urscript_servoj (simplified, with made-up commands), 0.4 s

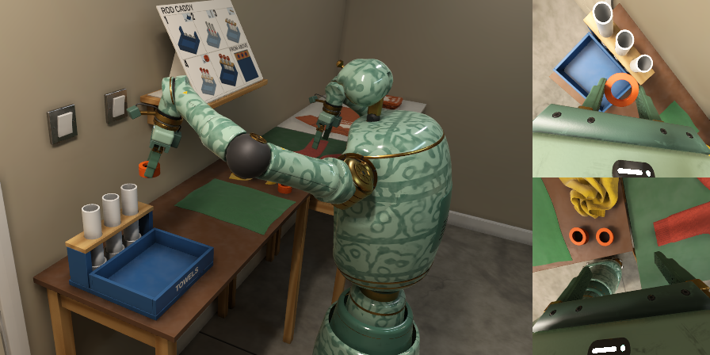R joints 42 72 -2 141 -150 151 172, 358 -338 175, 19 1 -98, 1 -100 -1, 110. L joints 144 56 -116 90 131 -112 99, 563 408 287, 28 19 -94, 57 -82 0, 51. Torso joints 242. Base. Camera -163 1321 805, 37 -83 -42, -90 -43 7
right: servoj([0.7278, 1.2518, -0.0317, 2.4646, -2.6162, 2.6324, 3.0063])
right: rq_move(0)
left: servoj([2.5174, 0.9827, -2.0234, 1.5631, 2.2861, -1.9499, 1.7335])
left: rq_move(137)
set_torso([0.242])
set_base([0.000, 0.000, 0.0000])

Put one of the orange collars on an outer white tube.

right: servoj([0.7287, 1.2519, -0.0327, 2.4639, -2.6159, 2.6327, 3.0059])
left: servoj([2.3911, 0.9468, -1.9406, 1.2214, 2.2154, -1.9045, 1.3866])
left: rq_move(161)
